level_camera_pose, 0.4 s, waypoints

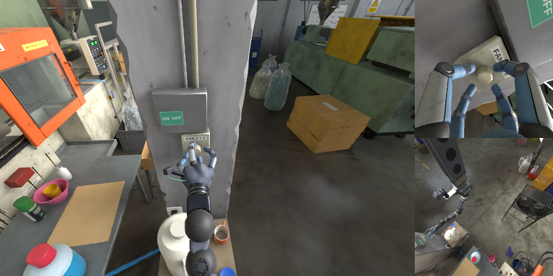R -38 410 438, -8 0 100, 96 -26 8, 51, tips 0 -33 146, 34 0 146, 0 34 146, -34 0 147. Base. Head -5 38. Camera 1698, 0 62 79, 100 0 0
R490603359492500600596474508051t500500500i500500500m500500500r500500500 B500500500 E500500

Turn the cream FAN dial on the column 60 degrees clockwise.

R490602361492500600596474507036t500508500i492500500m500492500r508500500
